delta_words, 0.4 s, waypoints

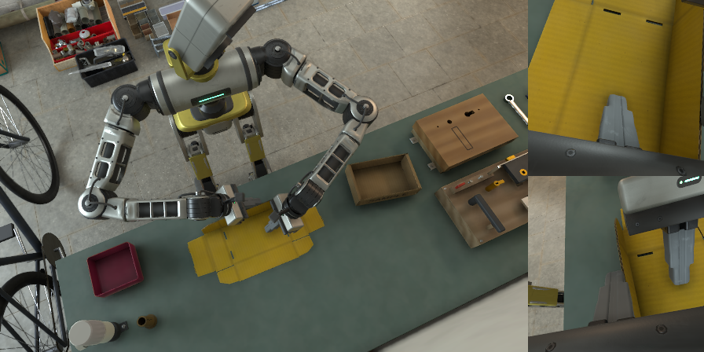R -62 1025 350, 70 66 29, 38 1 -93, 0. L -22 1063 278, -53 81 -24, -37 2 93, 0. Base. Camera 1081, -3 92 39, 100 4 0

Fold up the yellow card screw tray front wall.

R right 13 down 12 near 38 tipaway 1 cw 1 tipright 3 open 1 L left 1 down 11 away 4 tipaway 1 B500500500
